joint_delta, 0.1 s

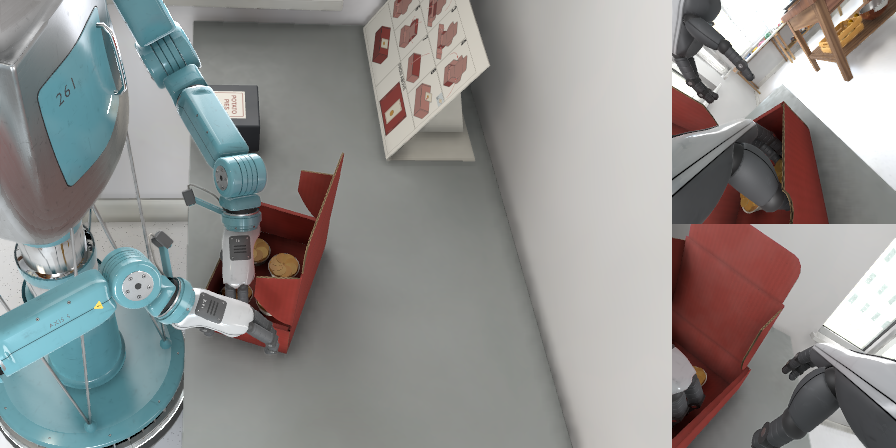R joints 7 44 -36 123 5 -59 60, 419 -202 916, 17 17 -97, 98 -3 17, 84, tips 15 -3 125, 21 97 125, 4 96 125. L joints 23 5 -52 80 33 -55 -25, 372 -63 801, -1 0 -100, -35 94 0, 40, tips 15 -19 124, 21 -73 125, 4 -74 125. Torso joints 407. Base. Camera 567 -756 1956, -4 61 -79, 97 20 11

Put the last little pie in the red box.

R501513510499529523502493t500504500i500494500m500494501 L500500500499500500500485t500497500i500503500m500501501 B500500500
